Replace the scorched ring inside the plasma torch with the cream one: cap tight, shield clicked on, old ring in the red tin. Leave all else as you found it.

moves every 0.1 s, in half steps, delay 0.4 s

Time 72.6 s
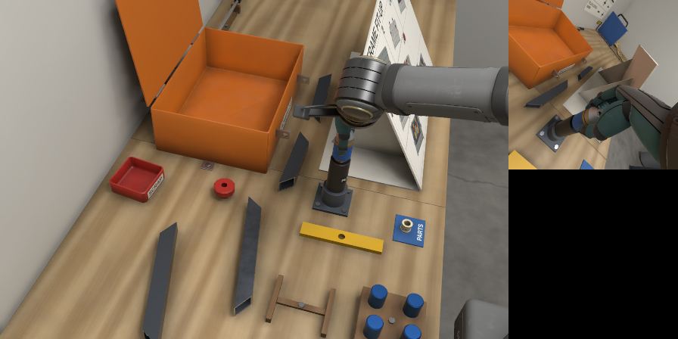C545 R540649416501600500503500600024t513521605i521557606m505558605e599579342

R500500504498414500500
R498500504498414500500
R498498504498410500500
R496498504500412502500
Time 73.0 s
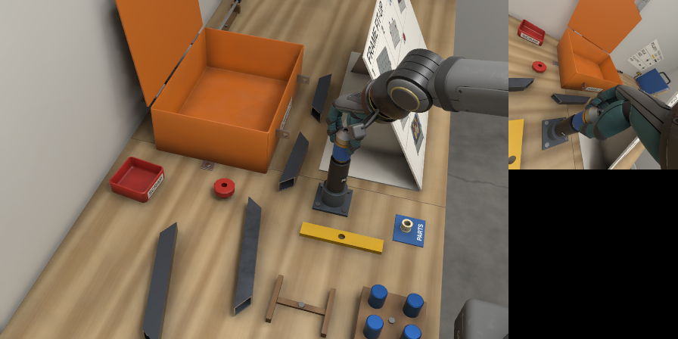C545 R540649416500600500442500582024t513521604i521557606m505558605e606578340

R496498502500418504500
R496498502498440504500t500510498i499493499m500495499
R496498502498468502500t500501500i500499500m500499500
R496498502498500500500t500499500i500501500m500501500
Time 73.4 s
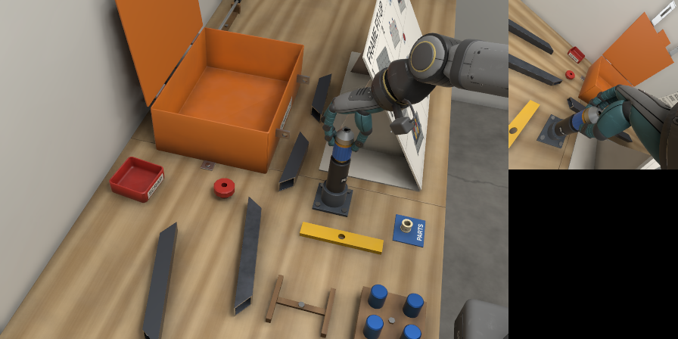C545 R540649416501600501408501539024t513521605i521557606m505558605e603579344

R498500502500530500500t499499500i500502500m500502500
R498500500500556500500t499499500i500503500m500503500
R500500500500576500500t499499500i500503500m500504500
R500500498498586500500t500495499i499507499m500506500
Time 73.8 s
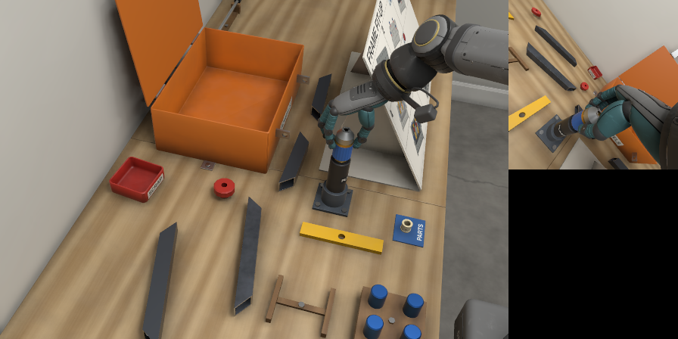C545 R540649416500600501401500515026t514519605i521558606m505558605e599580347

R498500500500588500500i499505499m500504500
R496498500500588500500t500497500i499503499
R496498500500586500500
R498498502500592500500
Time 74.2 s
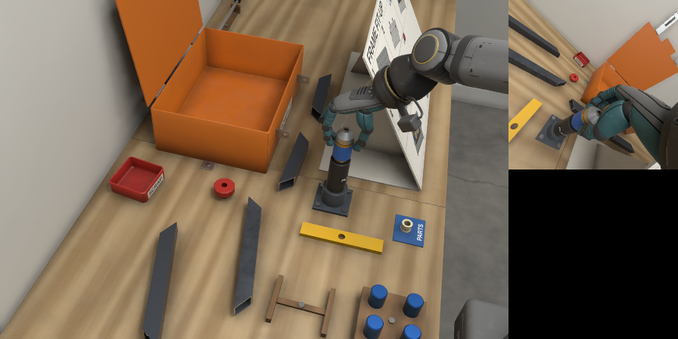C545 R540649416501600500416500555032t513517605i521562606m505562605e605578342

R500498502502600500500
R498498504504610500500
R498498504504618500500
R500500504502622500500
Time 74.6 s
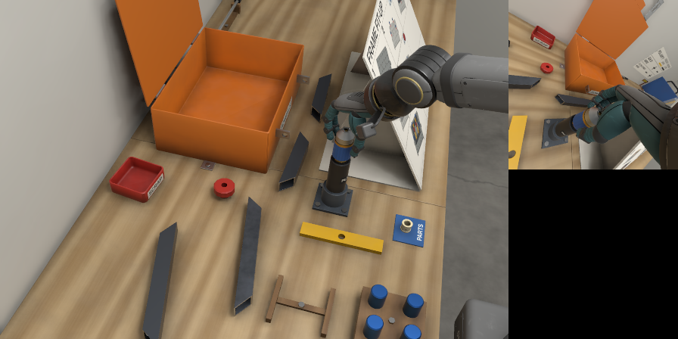C545 R540649415501600499457501590038t513514605i520565605m505564605e605578340

R500500500500622500500
R500500500500622500500
R498500500500622500500e412548551
R498500500500622498500
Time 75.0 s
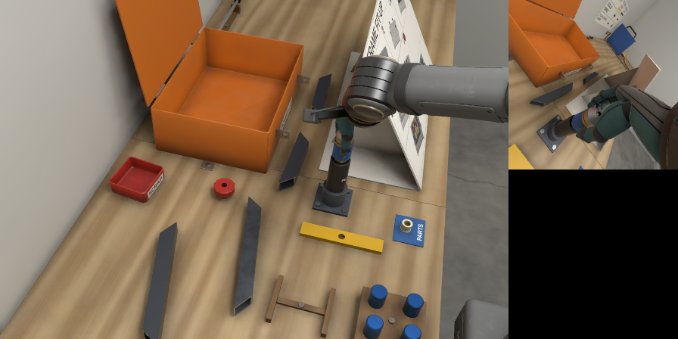C545 R540649416500600500528500596038t513514605i520565605m505564605e595580344

R500502500500622498500t500502500m500499500
R500500500500610498500t500507500i500495500m500495500
R498500498500590500500
R500498500500558500500t500506500i500495500m500495500
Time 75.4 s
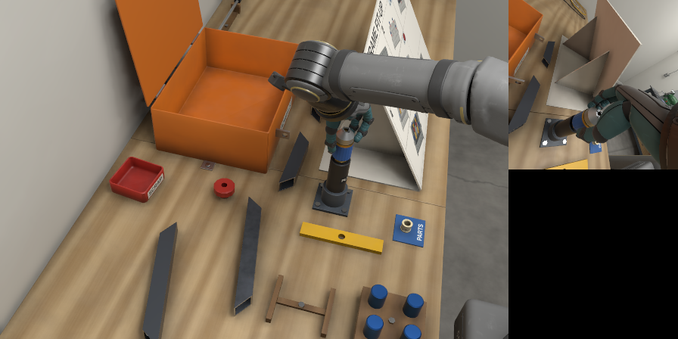C545 R539649416500600500587500549038t513514605i520565605m505564605e578588353

R500500500500524500500t500505500i500495500m500495500
R500500500500502500500t500503500i499500500m500500499
R500500500500492500500t501507498i499497499m500497498
Rt501514496i499494499m500494498
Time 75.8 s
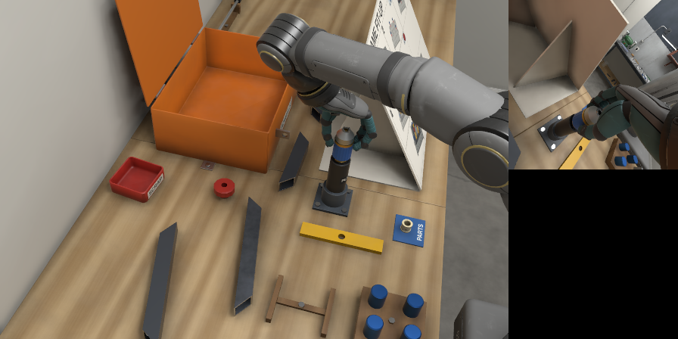C545 R539649416500600500600500491028t513520605i520561605m505560606e569598361

Rt502518494i499491498m500491497
Rt501517495
Rt501517495i499491498m500491498
hold
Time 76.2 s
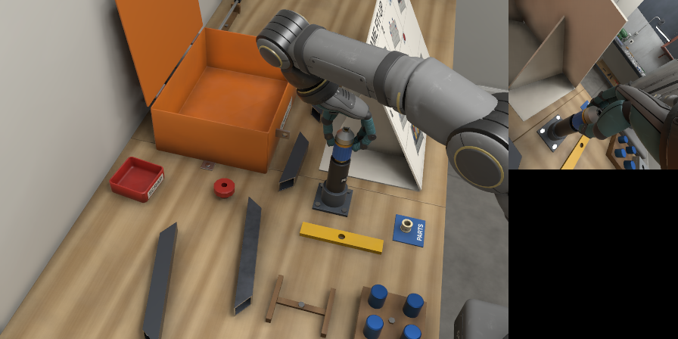C545 R539649416500600500600500491025t513522605i520560605m505559605e569598361

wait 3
R502498502
hold
hold
R502498500500478500500
R502498500500454500500
R502498500500422500500
R502498502500402500500
R502496502500388500500
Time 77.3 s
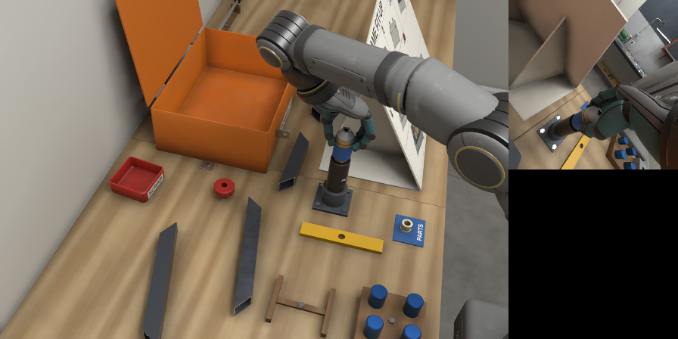C545 R539649416500600500600500495024t513522605i520559605m505558605e570598361

R502496502500384500500
R502496502500382500500
R500496504500382500500
R500496504500382500500
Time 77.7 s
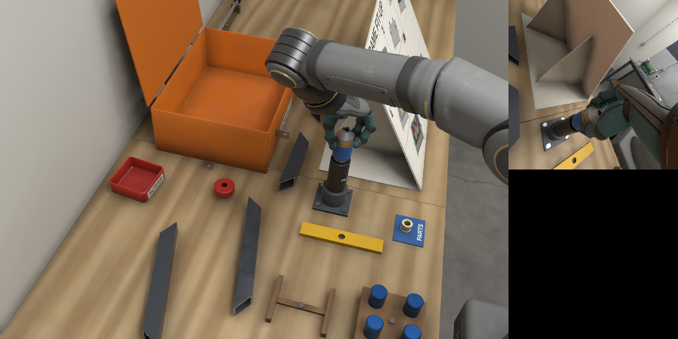C545 R540649416500600500587500549024t513522605i520559605m505558605e578588352

R500496504500384502500
R500496504500388502500
R500496502500392502500
R500496502500398502500
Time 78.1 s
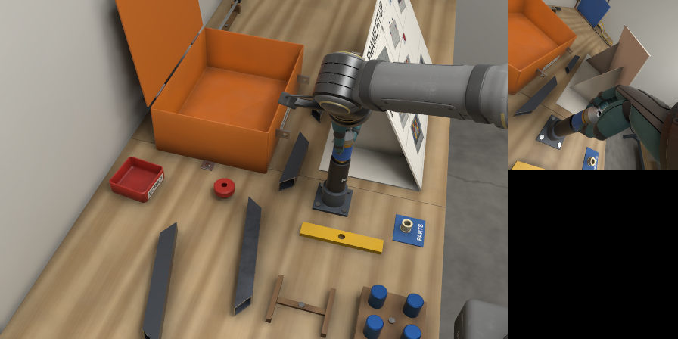C545 R540649416501600500529500596024t513521605i520558605m505558605e594580344

R498496502500406502500
R498496504500410500500
R498496504500412500500
R498496502502410500500
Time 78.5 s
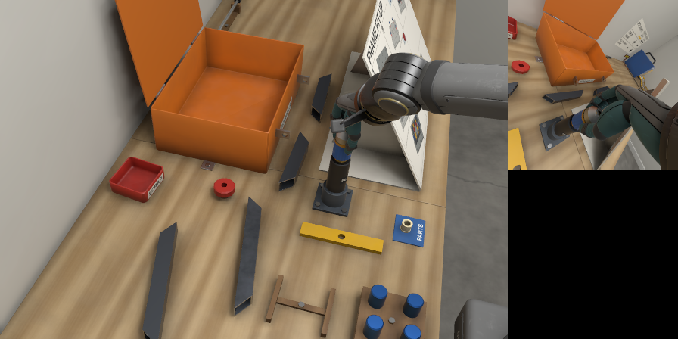C545 R540649416500600499461501592024t513522605i520559605m505558605e605578340

R496496502502414502500
R496496502502420502500
R496496502500440502500
hold
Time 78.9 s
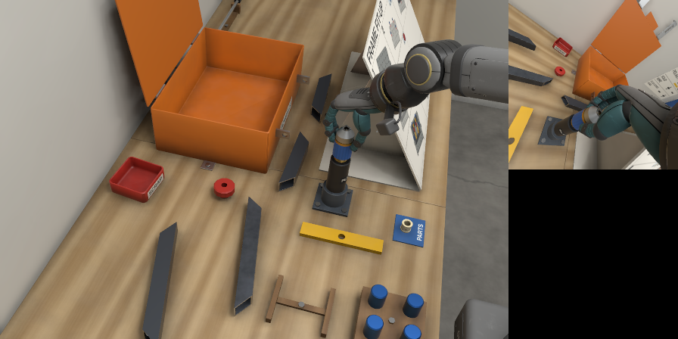C545 R540648416501600500418501557024t513522605i520559605m505558606e605578342

R498500500500488500500
R500500500
hold
hold
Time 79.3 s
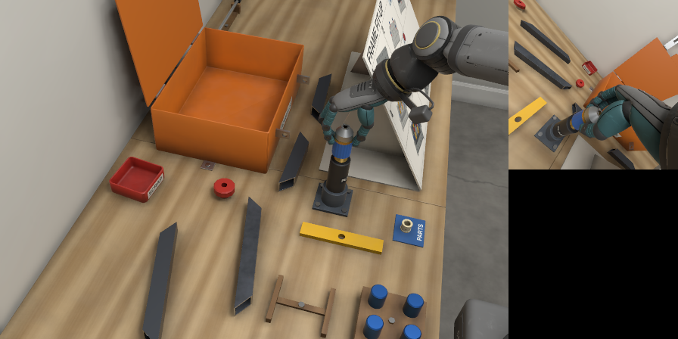C545 R540648416500600500402500521024t513522605i520559605m505558606e600579346

R500484500
R500468498
R500456498
R500454500
R500454500
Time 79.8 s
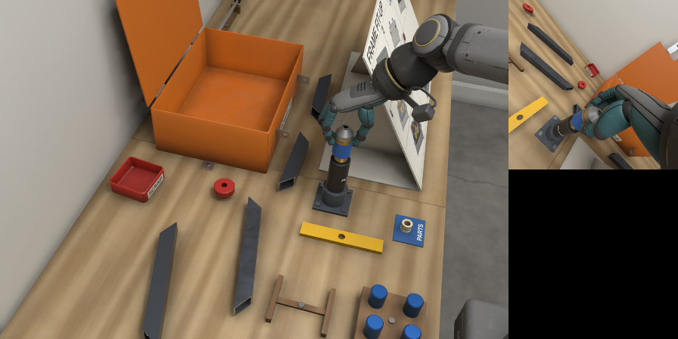C545 R540648416500600501402500520024t513522605i520559605m505558606e600579346

R498454498
R487460480
R475468459
R458482431
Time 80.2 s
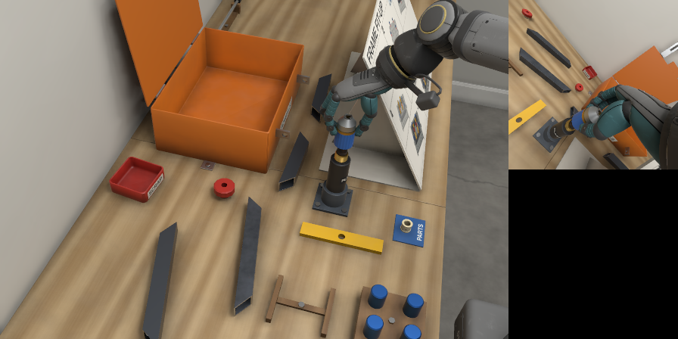C545 R540640416500600501402500520024t513522605i520559605m505558606e602579345

R447492410
R441506400
R441518400498500500500
R447546412
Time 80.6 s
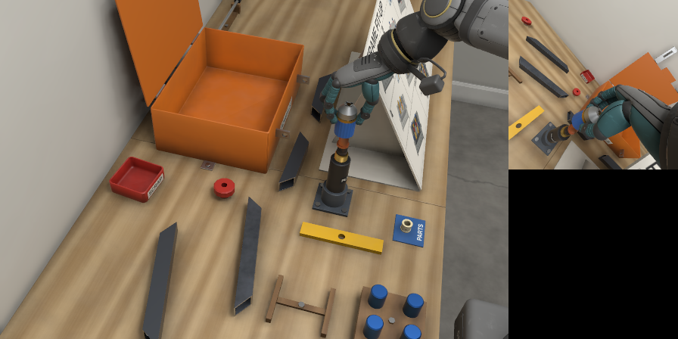C545 R537633411500600501402500520024t513522605i520559605m505558606e605578342

R456572427
R470598453
R483610475
R494618490
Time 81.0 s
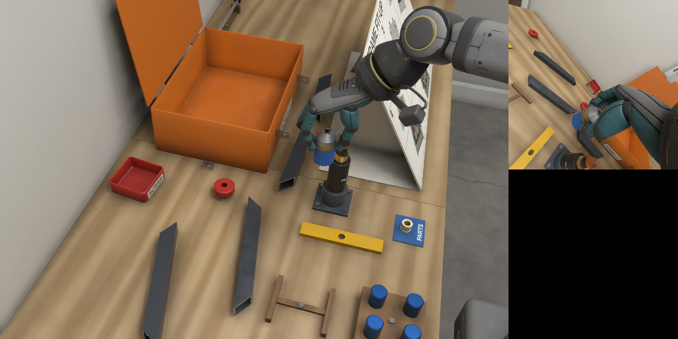C545 R527635393500600500402500520024t513522605i520559605m505558606e609578338

R500618498
R502606502
R500590504
R500566502
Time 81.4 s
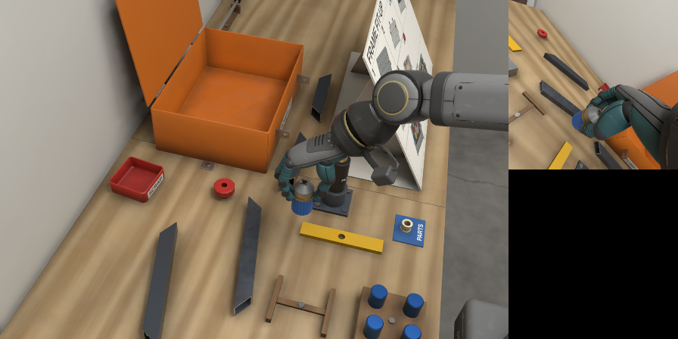C545 R521653385500600500402500520024t513522605i520559605m505558606e605578339

R500546502
R500528500
R500522500
hold
